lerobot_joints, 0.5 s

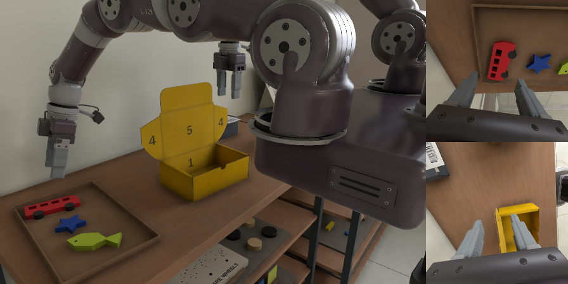R joints -2 39 11 82 1 49 -88, 532 -168 228, 0 1 -100, -100 0 0, 50. L joints 10 73 1 54 -20 49 83, 609 350 108, 3 27 -96, -99 16 1, 68. Torso joints 783. Base. Camera -163 557 428, 68 -65 -34, -69 -73 0
{"right_j1.pos": -2.3, "right_j2.pos": 39.0, "right_j3.pos": 10.8, "right_j4.pos": 81.5, "right_j5.pos": 0.6, "right_j6.pos": 48.5, "right_j7.pos": -87.8, "right_grip.pos": 53, "left_j1.pos": 10.5, "left_j2.pos": 72.6, "left_j3.pos": 1.5, "left_j4.pos": 53.9, "left_j5.pos": -20.4, "left_j6.pos": 49.0, "left_j7.pos": 83.3, "left_grip.pos": 72, "t1.pos": 783.2, "forward.pos": 0.0, "left.pos": 0.0, "turn_left.pos": 0.0}

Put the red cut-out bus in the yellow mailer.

{"right_j1.pos": -1.6, "right_j2.pos": 40.4, "right_j3.pos": 10.2, "right_j4.pos": 79.7, "right_j5.pos": 0.7, "right_j6.pos": 49.7, "right_j7.pos": -89.1, "right_grip.pos": 53, "left_j1.pos": 10.4, "left_j2.pos": 72.7, "left_j3.pos": 1.5, "left_j4.pos": 53.9, "left_j5.pos": -20.4, "left_j6.pos": 48.9, "left_j7.pos": 83.4, "left_grip.pos": 72, "t1.pos": 783.2, "forward.pos": -4.7, "left.pos": 7.4, "turn_left.pos": -0.3}
